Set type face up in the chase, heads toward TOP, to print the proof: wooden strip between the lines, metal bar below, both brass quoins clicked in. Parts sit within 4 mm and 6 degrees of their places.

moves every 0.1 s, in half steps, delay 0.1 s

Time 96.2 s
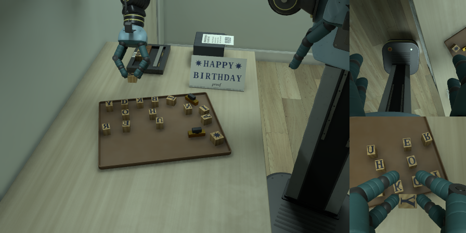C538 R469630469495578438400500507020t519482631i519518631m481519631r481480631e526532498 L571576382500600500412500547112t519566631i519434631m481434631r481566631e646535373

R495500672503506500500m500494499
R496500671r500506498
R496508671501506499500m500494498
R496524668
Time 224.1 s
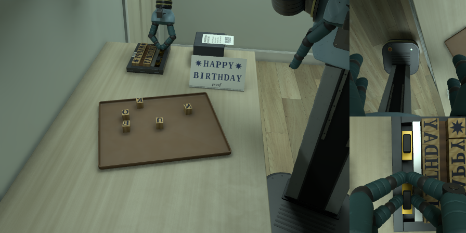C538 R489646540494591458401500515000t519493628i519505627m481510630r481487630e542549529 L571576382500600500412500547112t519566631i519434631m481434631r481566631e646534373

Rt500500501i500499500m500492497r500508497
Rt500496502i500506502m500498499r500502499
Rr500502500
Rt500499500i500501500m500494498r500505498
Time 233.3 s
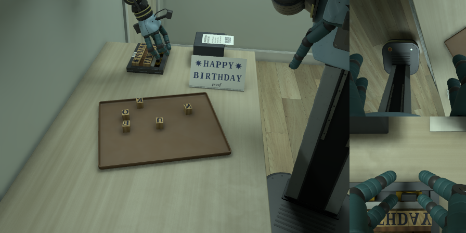C538 R490642523542591494486500401028t519478631i519522631m481522631r481478631e531548519 L571576381500600500412500547112t519566631i519434631m481434631r481566631e646535373

R501530499
R503526500
R503524500
R503524500
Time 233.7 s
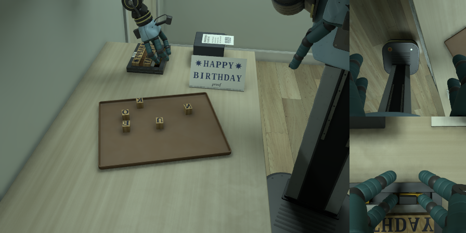C538 R490647523542591494486500401028t519478631i519522631m481522631r481478631e529551519 L571575381500600500412500547112t519566631i519434631m481434631r481566631e646535373

R503530500
R501530501r500500501
R501526501
R501516501m500500502r500500502
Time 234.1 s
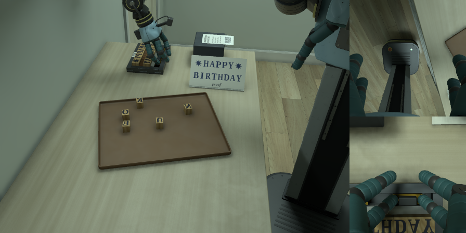C538 R490647523540591495486500401028t519478631i519522631m481522630r481478630e528552519 L572575381500600500412500547112t519566631i519434631m481434631r481566631e645535373

R501504501
R501496501
R501490501m500500502r500500502
Rm500500502
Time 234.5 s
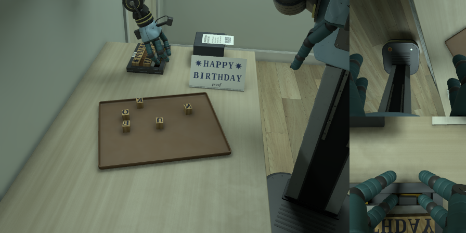C538 R490647523541591495486500401028t519478631i519522631m481522631r481478631e529551519 L571576381500600500412500547112t519566631i519434631m481434631r481566631e645535373

R503492500r500499501
hold
Rm500500499r500500499
hold
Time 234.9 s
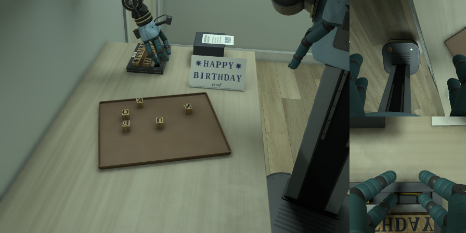C538 R490646523542591494486500401028t519478631i519522631m481522633r481478632e529550519 L571576382500600500412500547112t519566631i519434631m481434631r481566631e646535373

hold
Rt500505500i500495500m500495499r500505499
Rt500503499i500495498m500493498r500506498
Rt500504500i500496500m500496500r500504500
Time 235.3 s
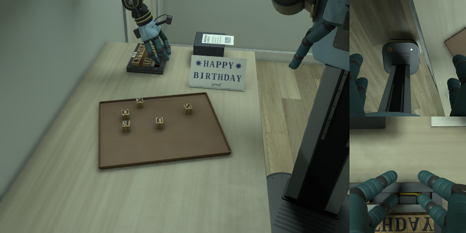C538 R490646523542591494486500401023t519480631i519520631m481520631r481480631e529550519 L571575381500600500412500547112t519566631i519434631m481434631r481566631e646535373

Rt500502500i500497499m500495499r500504499
Rt500503499i500495499m500493498r500507498
hold
Rt500501499i500497499
R503494500r500506498
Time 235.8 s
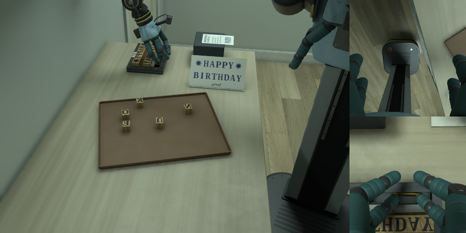C538 R490646523542591494486500401014t519484630i519514630m481519631r481481631e529550519 L571575381500600500412500547112t519566631i519434631m481434631r481566631e646535373

R503492500
R503486500
R503484500
hold
